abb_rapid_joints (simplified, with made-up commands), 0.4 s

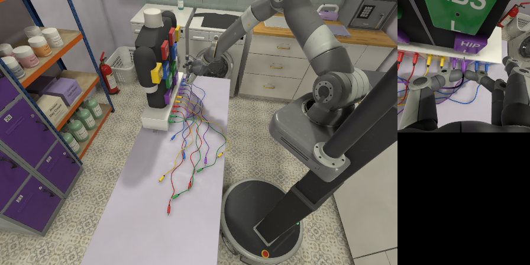R joints 16 60 25 89 33 7 -6, 793 116 148, 49 35 -80, 74 -65 17, 3, tips 0 -15 159, 30 94 177, 0 11 162, -30 94 176. Torso joints 961. Base. Camera -99 689 887, 51 -39 -76, -58 -82 3
MoveAbsJ [16.2,60.5,25.2,89.2,33.1,6.7,-6.3], v10, fine, tool0;
g_MoveTo 3.5;
Set_thumb [0.0,-15.3,158.8];
Set_index [30.3,94.3,176.7];
Set_middle [0.0,11.5,161.9];
Set_ring [-30.3,94.2,175.9];
Set_torso [960.5];
Set_base [0.0,0.0,0.0];

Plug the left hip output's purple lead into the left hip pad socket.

MoveAbsJ [13.5,61.5,22.8,86.0,33.5,7.6,-5.0], v50, fine, tool0;
g_MoveTo 0.0;
Set_thumb [0.0,1.2,147.3];
Set_index [30.3,92.7,177.2];
Set_middle [0.0,-15.5,142.4];
Set_ring [-30.3,92.7,177.4];
